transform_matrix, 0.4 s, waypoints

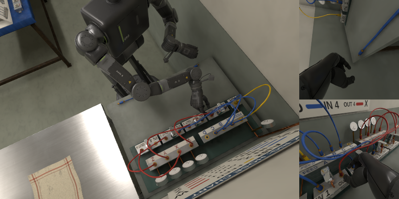R 601 -3 91, 66 15 -73, 27 -96 4, 11, tips 17 30 123, 15 68 126, 7 43 68, -10 42 59, -22 41 53. L 309 273 71, -3 71 -70, -100 -4 0, 13, tips 15 -27 124, 15 -67 125, 6 -43 74, -10 -40 66, -21 -39 60. Base. Camera 613 -419 1076, -29 24 -93, 76 65 -7
right matrix: 0.700 0.268 0.661 0.601 0.223 -0.963 0.154 -0.003 0.678 0.040 -0.734 0.091; gripper: 0.011; thumb: 0.017 0.030 0.123; index: 0.015 0.068 0.126; middle: 0.007 0.043 0.068; ring: -0.010 0.042 0.059; little: -0.022 0.041 0.053
left matrix: 0.027 -0.999 -0.027 0.309 -0.700 -0.038 0.713 0.273 -0.713 -0.001 -0.701 0.071; gripper: 0.013; thumb: 0.015 -0.027 0.124; index: 0.015 -0.067 0.125; middle: 0.006 -0.043 0.074; ring: -0.010 -0.040 0.066; little: -0.021 -0.039 0.060
base: 0.000 0.000 0.000

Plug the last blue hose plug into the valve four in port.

right matrix: 0.701 0.267 0.661 0.552 0.223 -0.963 0.152 -0.014 0.677 0.041 -0.735 0.146; gripper: 0.012; thumb: 0.016 0.028 0.124; index: 0.015 0.067 0.125; middle: 0.007 0.043 0.073; ring: -0.010 0.041 0.065; little: -0.021 0.039 0.059
left matrix: 0.027 -0.999 -0.027 0.309 -0.701 -0.038 0.713 0.273 -0.713 -0.001 -0.701 0.071; gripper: 0.012; thumb: 0.015 -0.028 0.124; middle: 0.006 -0.044 0.074; little: -0.021 -0.039 0.059
